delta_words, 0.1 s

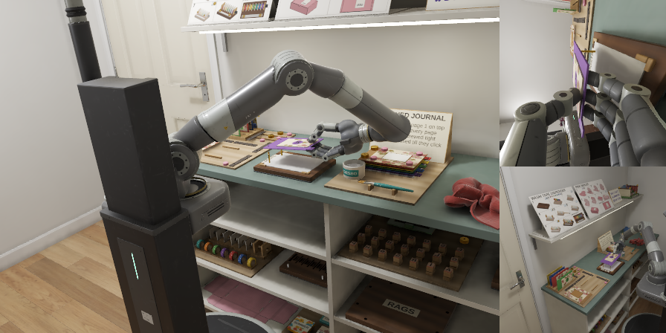R 171 512 1434, -82 27 50, 23 96 -14, 0, tips 0 -14 175, 30 9 177, 0 9 177, -30 9 177. Base. Camera 1435, -4 37 93, 99 11 0

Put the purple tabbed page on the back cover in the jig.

R down 4 near 1 tipnear 1t500530484i500484493m500484493r500484493 B500500500
